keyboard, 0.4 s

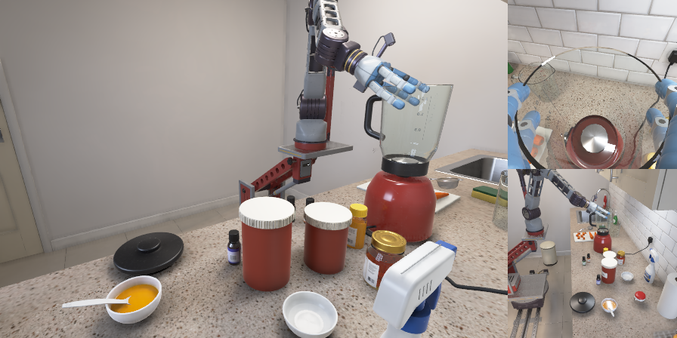R 373 19 636, 64 50 -58, -67 0 -74, 126, tips 18 -75 145, 18 75 145, -18 71 147, -18 -71 147. Base. Camera 366, 0 29 96, 100 1 0

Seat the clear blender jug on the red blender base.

> d2 f14 s2 x6 index 0 1 0 ring 0 2 -1
